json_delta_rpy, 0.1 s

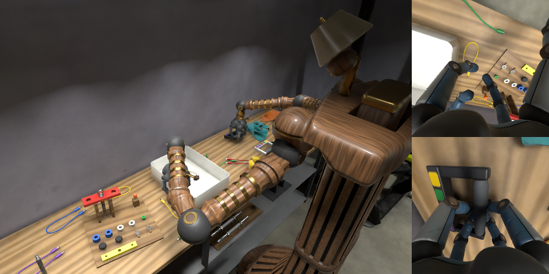R 788 -381 15, 1 0 -100, -71 70 -1, 3, tips 0 -15 172, 9 -3 172, 1 8 172, -8 -3 172. L 492 457 198, 0 0 -100, -89 45 0, 162, tips 0 147 155, 20 0 178, 0 -34 132, -20 0 179. Base. Camera -285 1081 1170, 58 -61 -54, -70 -72 5

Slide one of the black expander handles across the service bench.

{"right": {"position": {"x": -9.9, "y": 2.3, "z": 0.0}, "grip": 0.00, "thumb": {"thumb_x": 0.0, "thumb_y": -0.7, "thumb_z": 1.1}, "index": {"index_x": 0.9, "index_y": 0.0, "index_z": 1.3}, "middle": {"middle_x": -0.1, "middle_y": 0.7, "middle_z": 1.4}, "ring": {"ring_x": -0.8, "ring_y": 0.1, "ring_z": 1.6}}}
